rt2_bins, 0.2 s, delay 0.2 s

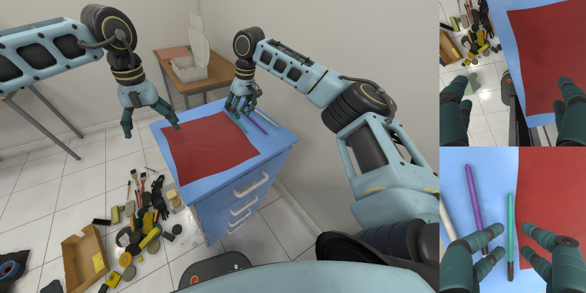R 562 -217 1012, -2 1 -100, -17 98 1, 21, tips 19 -19 131, 19 19 131, -19 19 131, -19 -19 131. L 493 83 1067, 0 0 -100, 0 -100 0, 112, tips 19 66 131, 19 -66 131, -19 -66 131, -19 66 131. Base. Head -15 49. Camera 130 -21 1348, 63 -17 -75, -26 -97 0

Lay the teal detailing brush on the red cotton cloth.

0 129 128 128 128 128 128 206 128 128 128 128 128 128 128 128 128 128 128 128 128 128 128 128 128 128 0 128 128 128 128 128 128 128 128 128 128 128 128 128 128 128 128 128
